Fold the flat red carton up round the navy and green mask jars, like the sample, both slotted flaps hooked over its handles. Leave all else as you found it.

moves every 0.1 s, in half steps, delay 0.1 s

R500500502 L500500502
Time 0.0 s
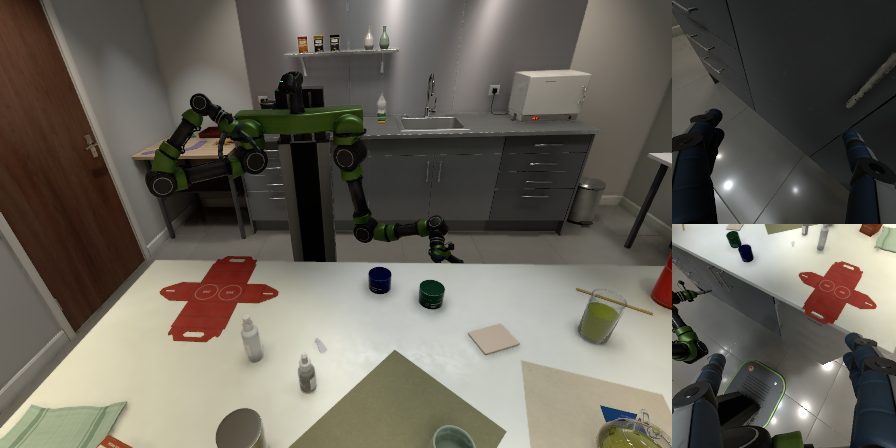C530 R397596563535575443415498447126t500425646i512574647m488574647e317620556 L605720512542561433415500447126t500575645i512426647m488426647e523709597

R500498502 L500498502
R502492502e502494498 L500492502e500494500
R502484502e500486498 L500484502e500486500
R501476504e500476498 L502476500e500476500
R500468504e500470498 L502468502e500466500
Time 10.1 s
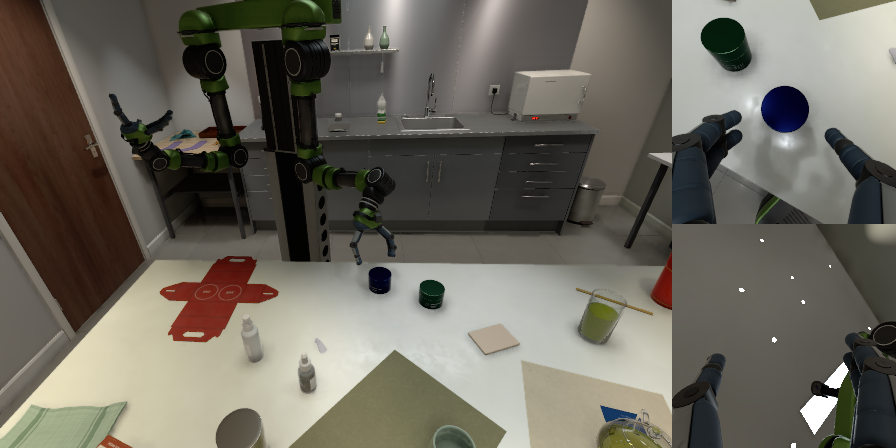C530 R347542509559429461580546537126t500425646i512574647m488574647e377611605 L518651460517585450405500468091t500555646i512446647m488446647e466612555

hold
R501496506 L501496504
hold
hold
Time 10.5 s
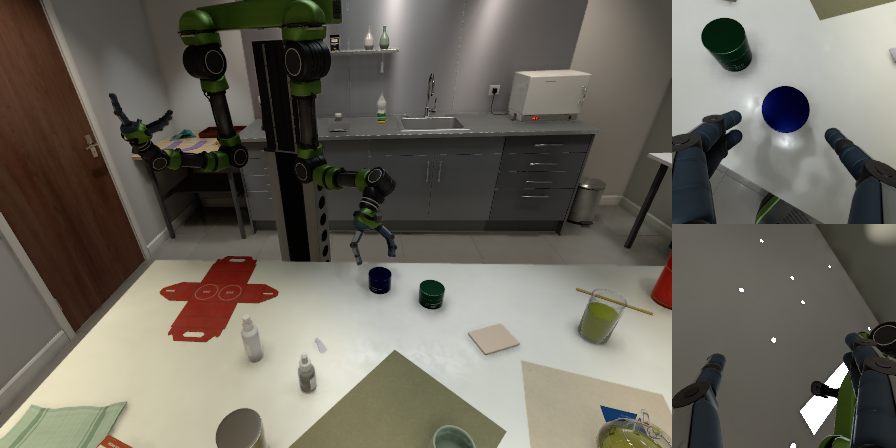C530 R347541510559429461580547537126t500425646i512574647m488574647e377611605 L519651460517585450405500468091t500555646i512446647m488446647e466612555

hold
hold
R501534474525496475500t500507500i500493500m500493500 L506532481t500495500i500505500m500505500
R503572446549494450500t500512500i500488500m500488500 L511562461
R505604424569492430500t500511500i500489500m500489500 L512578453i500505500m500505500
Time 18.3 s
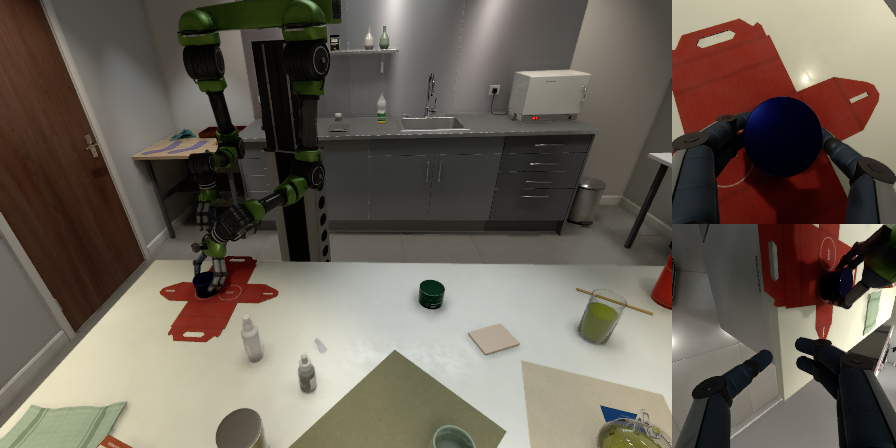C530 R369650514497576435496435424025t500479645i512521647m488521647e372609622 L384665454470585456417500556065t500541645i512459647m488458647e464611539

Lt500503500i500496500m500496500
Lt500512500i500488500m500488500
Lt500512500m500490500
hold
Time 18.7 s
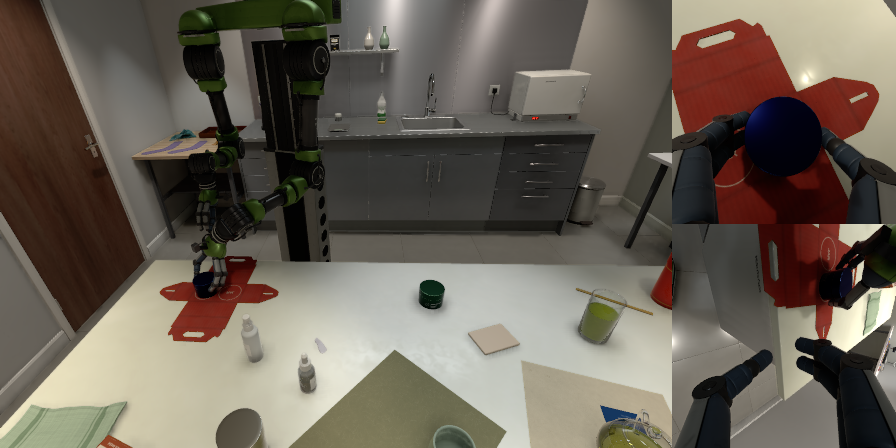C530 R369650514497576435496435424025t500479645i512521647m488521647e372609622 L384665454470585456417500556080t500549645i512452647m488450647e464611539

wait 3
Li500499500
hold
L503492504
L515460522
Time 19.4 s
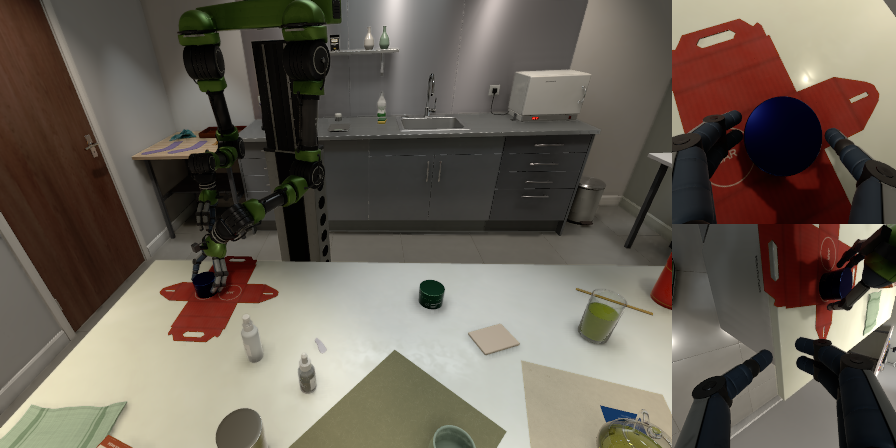C530 R369650514497576435496435424025t500479645i512521647m488521647e372609622 L384665454470585456417500556091t500555645i512446647m488446647e464611540

L531422542500498500500
L556398553498490500500
L582396553498482500500
L613424532500476500500
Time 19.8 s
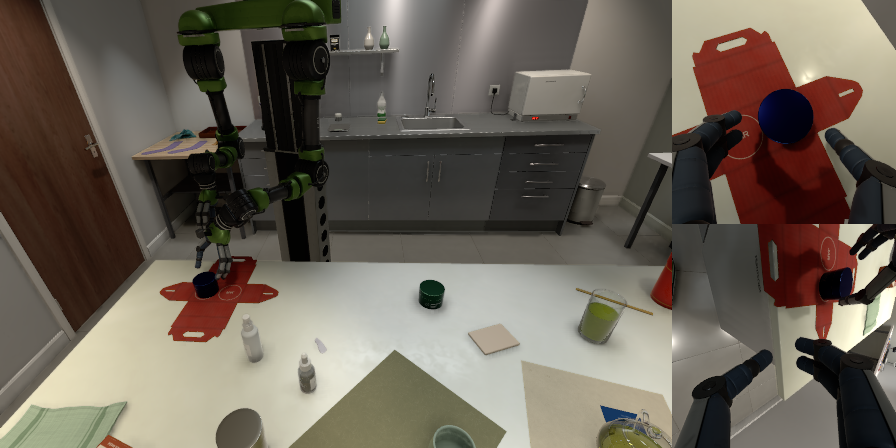C530 R369650514497576435496435424025t500479645i512521647m488521647e372609622 L392651460472585455415500552091t500555645i512446647m488446647e470612548

L640456511500472500500
L656482493500470500500
L663494486500470498500
L665496484500470498500
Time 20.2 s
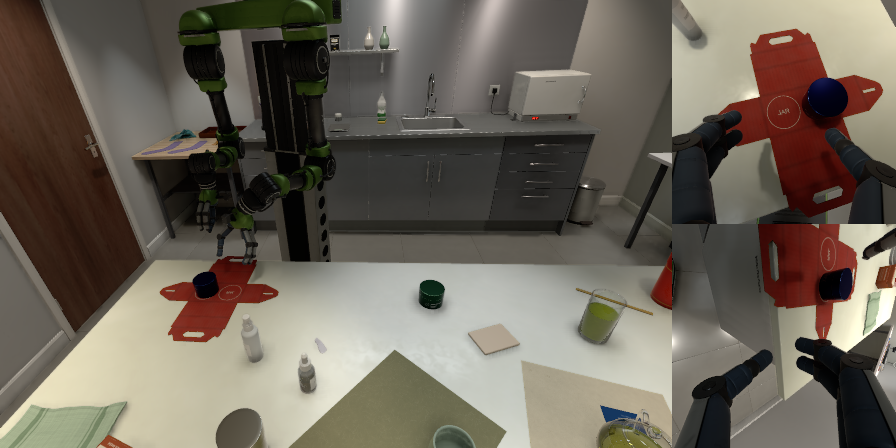C530 R369650514497576435497435424025t500479645i512521647m488521647e372609622 L415646461479585451408499539091t500555645i512446647m488446647e475611560

L665498486498470498500
L667498487498470498500
L667498487498470498500
L667498485500470498500
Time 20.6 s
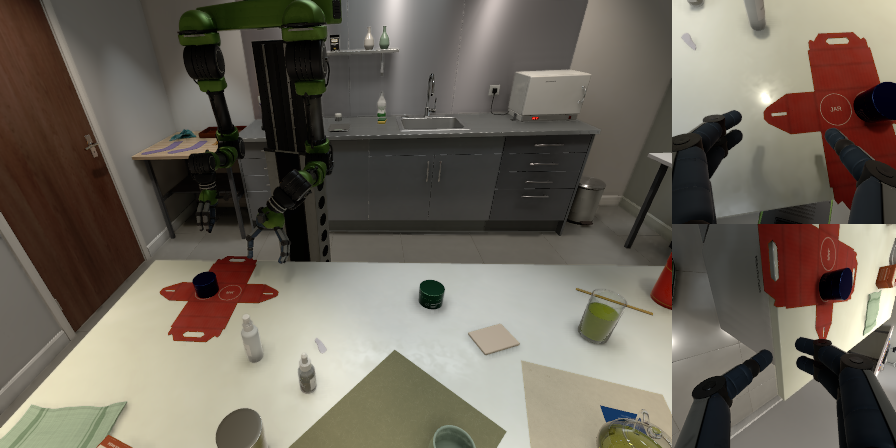C530 R369650514497576435497435424025t500479645i512521647m488521647e372609622 L441645458487585448403500524091t500555645i512446647m488446647e472610568

L667498483500470498500
L667498483498470500500
L667500483498472498500
L667500483498472498500
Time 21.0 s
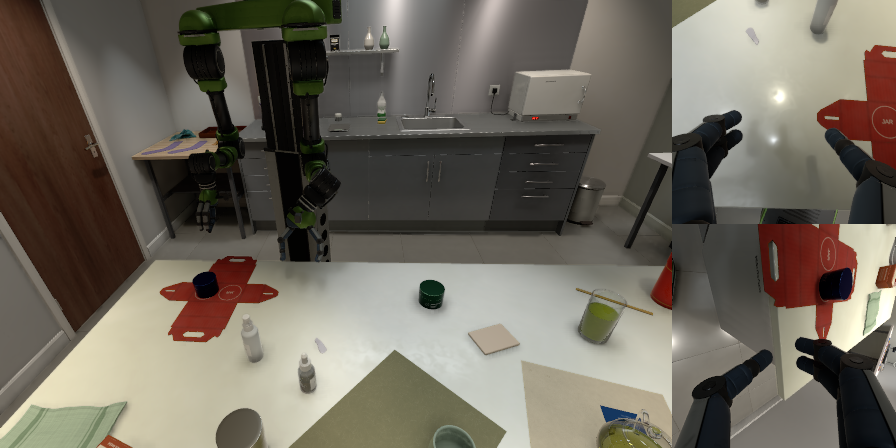C530 R369650514497576435497435424025t500479645i512521647m488521647e372609622 L468645455495584447400500508091t500555645i512446647m488446647e467611566

L667500485498470498500
L669498485500470500500
L669498485500470500500
L669498483498470498500
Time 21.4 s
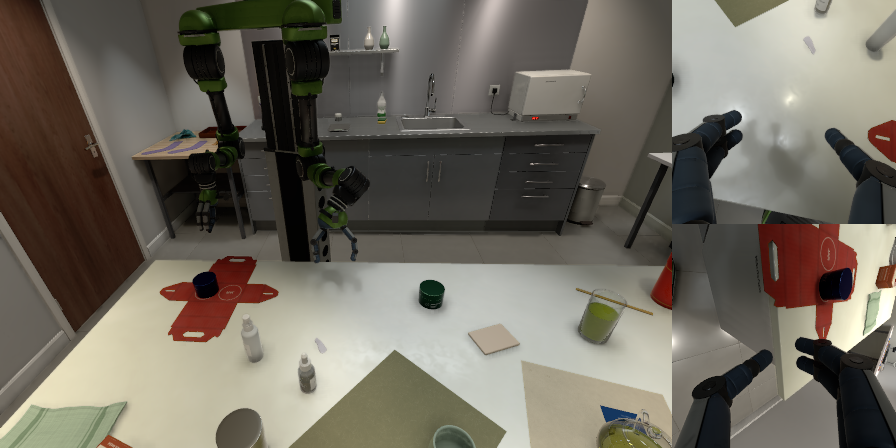C530 R369650514497576435497435424025t500479645i512521647m488521647e372609622 L494645452504584446400499492091t500555645i512446647m488446647e467612557

L669498483498470498500
L669498483498470498500
L667498483498470498500
L667498485498470498500
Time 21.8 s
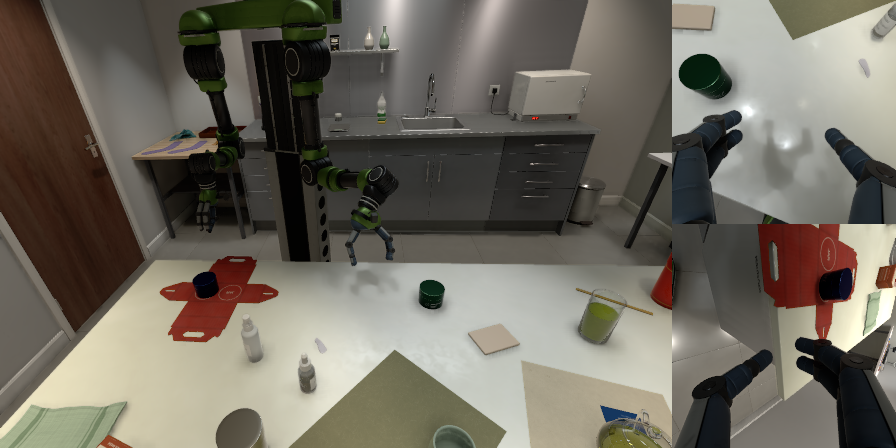C530 R369650514497576435497435424025t500479645i512521647m488521647e372609622 L521645449513584447403500476091t500555645i512446647m488446647e475612546

L663500482498470498500
L650518474498470500500
L630538464498472500500
L589542469500480498500
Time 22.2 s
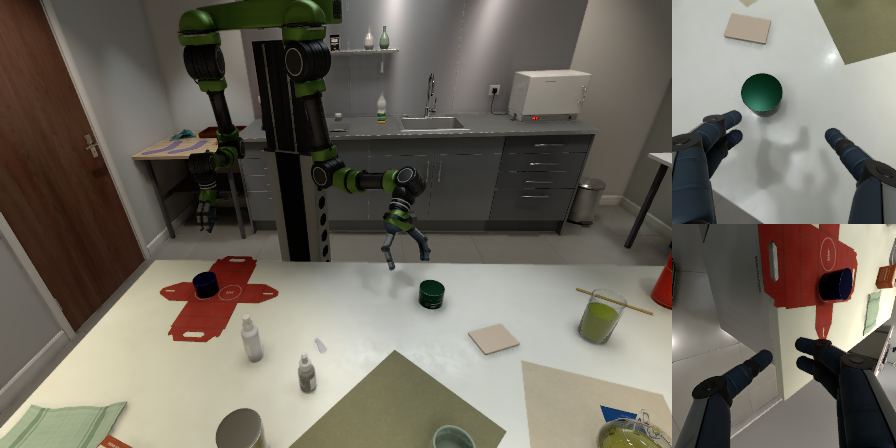C530 R369650514497576435497435424025t500479645i512521647m488521647e372609622 L546647444521583449408499461091t500555645i512446647m488446647e486610536

L547532478500488498500
L517516490
hold
hold
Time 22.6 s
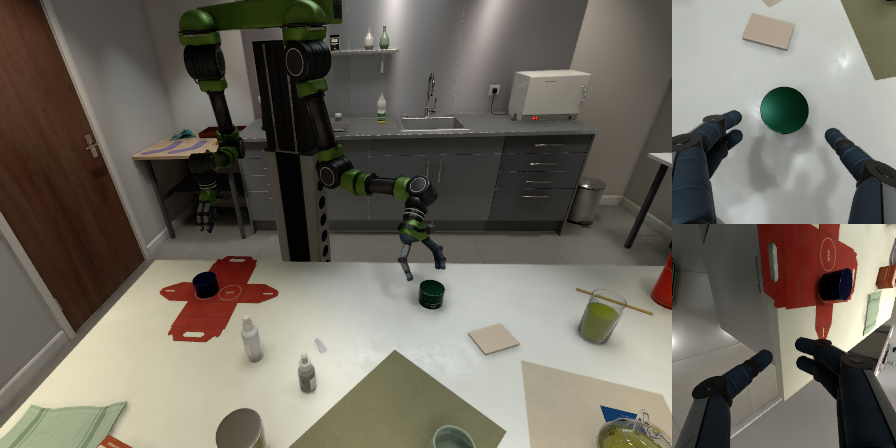C530 R369650514497576435497435424025t500479645i512521647m488521647e372609622 L553652441524583450410500456091t500555645i512446647m488446647e490609534

hold
L500500502
hold
L503516492t500495500i500504500m500505500
L511546475
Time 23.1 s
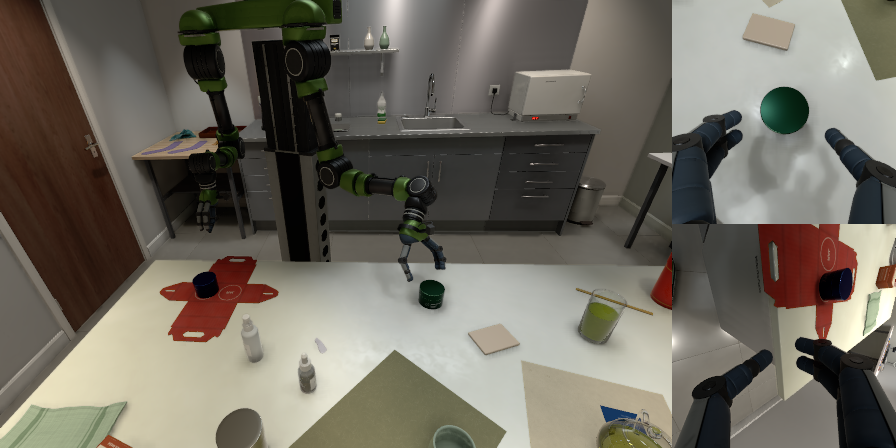C530 R369650514497576435497435424025t500479645i512521647m488521647e372609622 L553652441524583450410500456091t500555645i512446647m488446647e490609533

L517568464t500495500i500504500
L519572460t500495500i500504500m500505500
L516560466t500495500i500504500m500505500
L511540477t500495500i500504500m500505500
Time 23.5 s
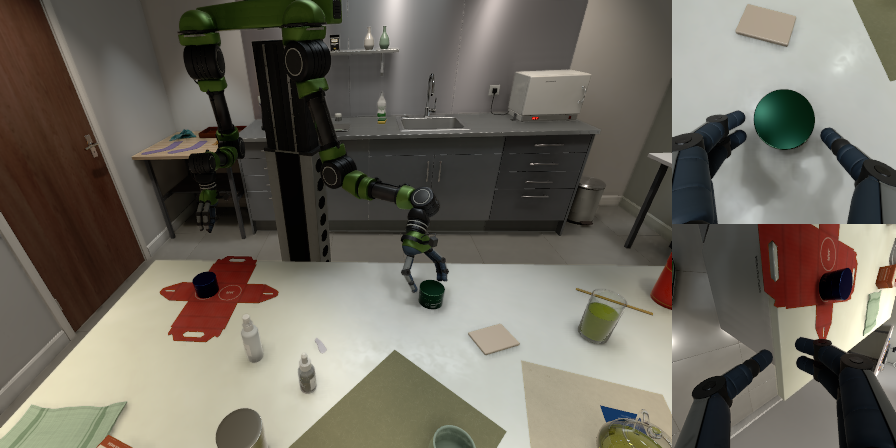C530 R369650514497576435497435424025t500479645i512521647m488521647e372609622 L555662435524583450410500456079t500548645i512451647m488452647e495606528

L508522487t500495500i500505500m500505500
Lt500495500i500505500m500505500
Lt500495500i500505500m500505500
Lt500495500i500505500m500505500
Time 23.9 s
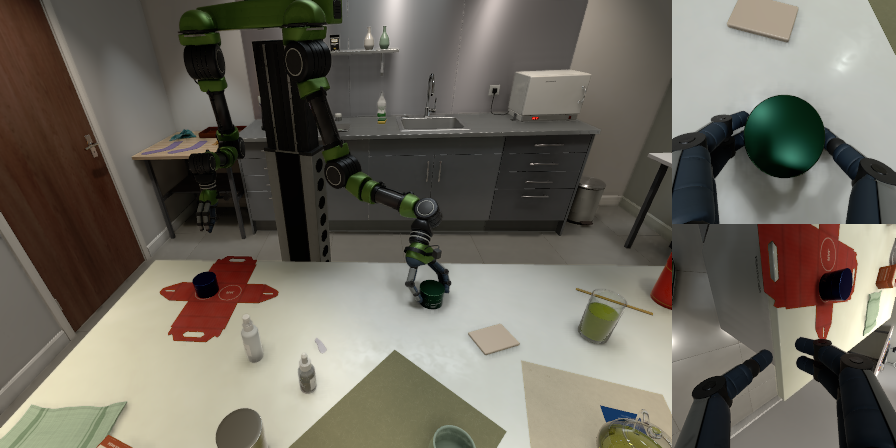C530 R369650514497576435497435424025t500479645i512521647m488521647e372609622 L556666433524583450410500456068t500542645i512457647m488458647e496605526

Lt500500501i500505500m500501500
Lt500501500i500505500
L498490502t500499500i500501500
L498476502t500489498i500505499m500507499
L498454502t500480496i500511498m500514498
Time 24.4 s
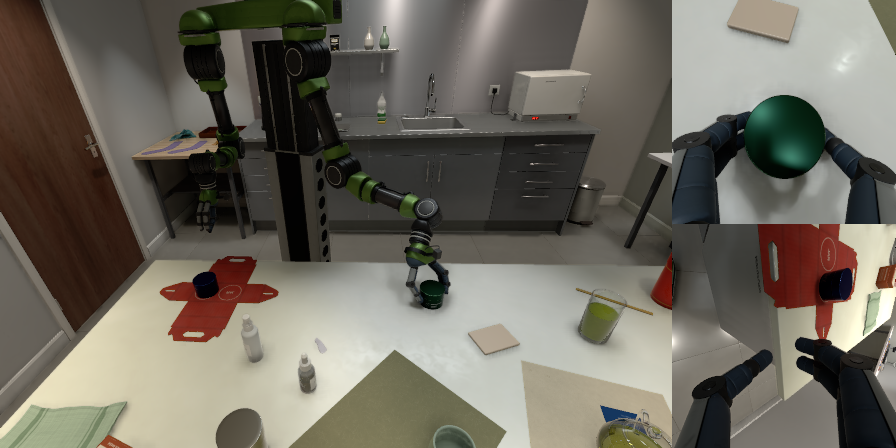C530 R369650514497576435497435424025t500479645i512521647m488521647e372609622 L556666433524583450410500456065t500542646i512460647m488459647e496606526

L500432502t500476495i500517497m500518497
L500430504m500519497
L500450504t500477495i500519497m500520497
hold
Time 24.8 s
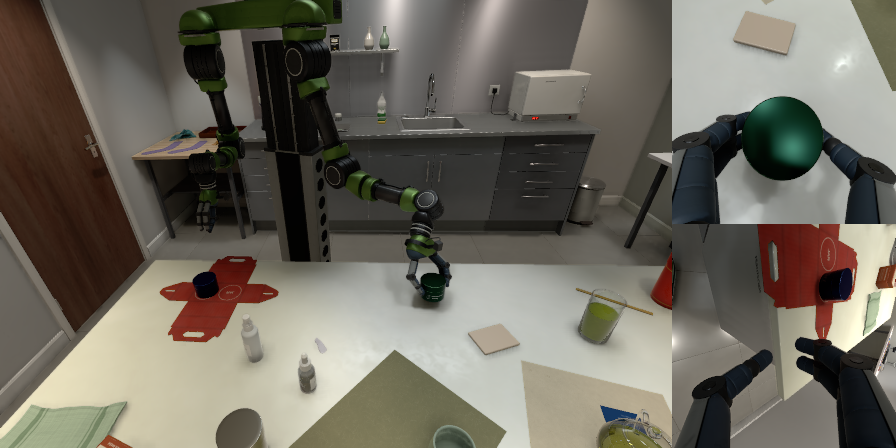C530 R369650514497576435497435424025t500479645i512521647m488521647e372609622 L556656433524583450410500456061t500539645i512461646m488459647e495606527

hold
hold
hold
hold
hold
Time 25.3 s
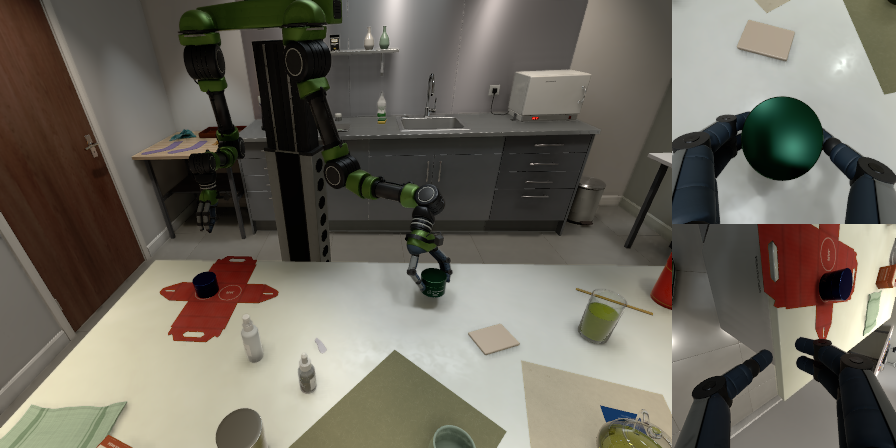C530 R369650514497576435497435424025t500479645i512521647m488521647e372609622 L557655433524583450410500456061t500538645i512461646m488459647e496606527

L496496503
hold
hold
hold
L446496509500514500500
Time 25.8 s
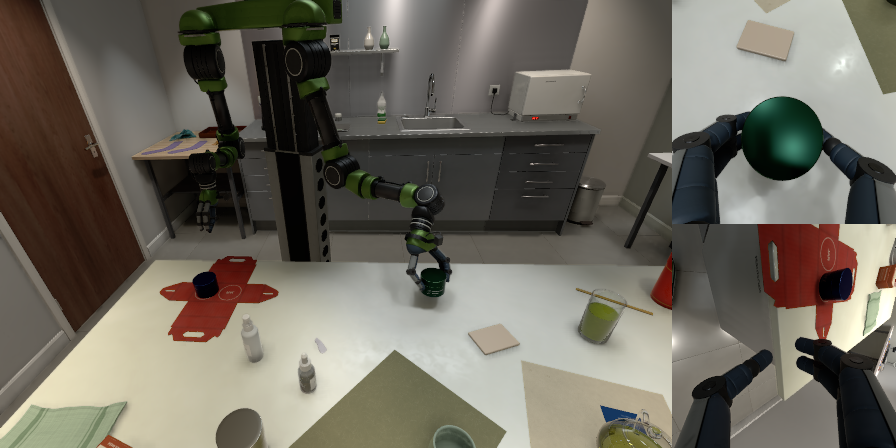C530 R369650514497576435497435424025t500479645i512521647m488521647e372609622 L556655433524583450410500456061t500538645i512461646m488459647e495606527

L395494515500526500500
L350494520500536500500
L338492522500540500500
L332494523500542500500
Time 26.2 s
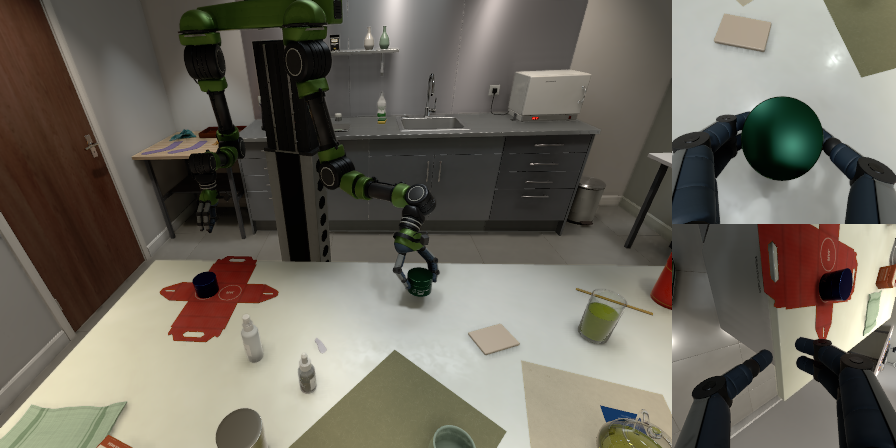C530 R369650514497576435497435424025t500479645i512521647m488521647e372609622 L540655434518583447405500469061t500538645i512461646m488459647e486609533

L334496524500544500500
L334496522500544500500
L334496522500544500500
L334494522500544502500
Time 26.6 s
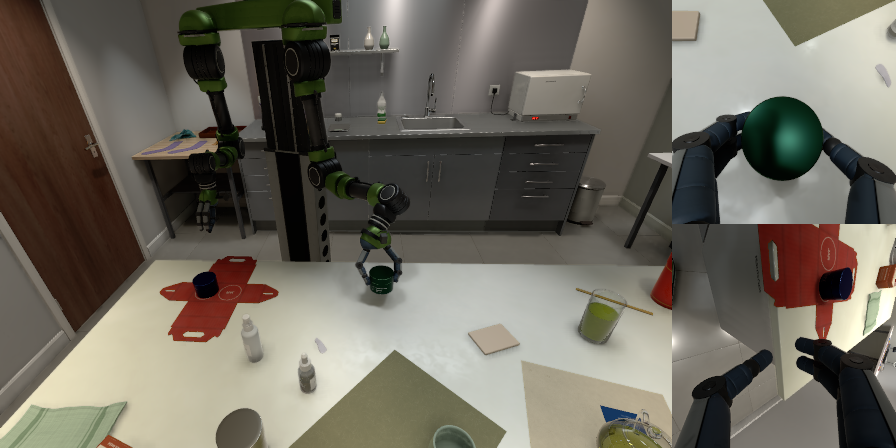C530 R369650514497576435497435424025t500479645i512521647m488521647e372609622 L514654438505583445400501492061t500538645i512461646m488459647e477611541

L334494522500542502500
L334494522500542502500
L334494522500542502500
L334496522500544502500
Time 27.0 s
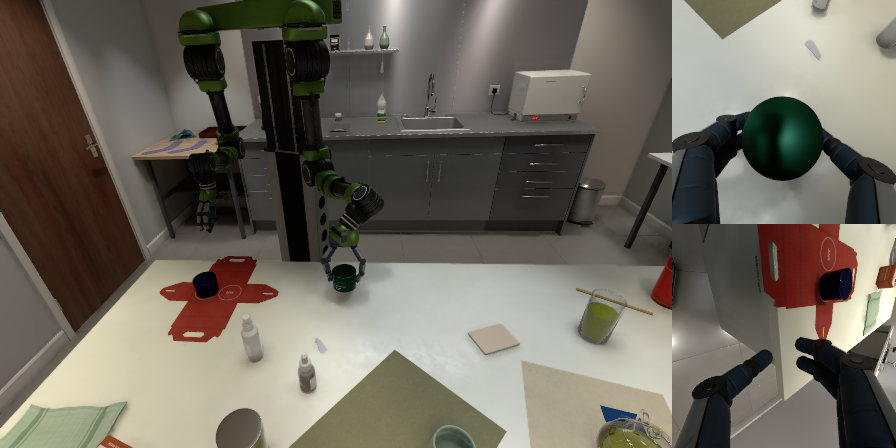C530 R369650514497576435497435424025t500479645i512521647m488521647e372609622 L483654441491583446402501518061t500538645i512461646m488459647e472612548

L334496522500544502500
L334496522498544502500
L334496522498544502500
L334494522500542502500
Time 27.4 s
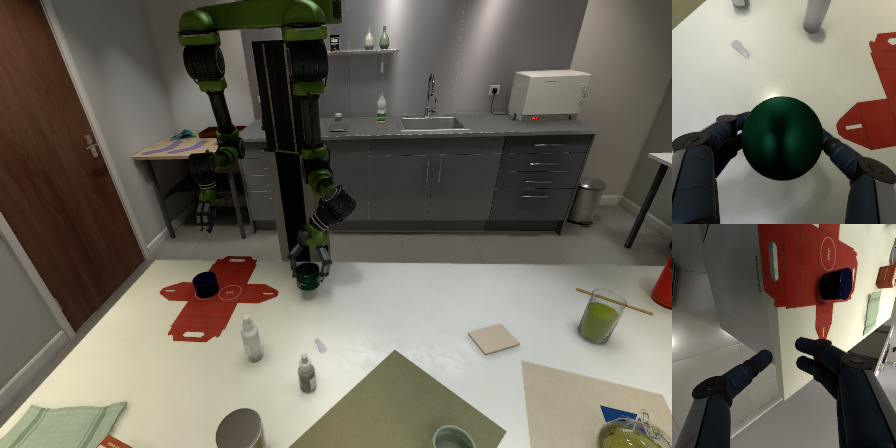C530 R369650514497576435497435424025t500479645i512521647m488521647e372609622 L460654444480583449407501538061t500538645i512461646m488459647e471612551

L334494520500542502500
L332494519500542502500
L333496517500544502500
L332496519500544502500
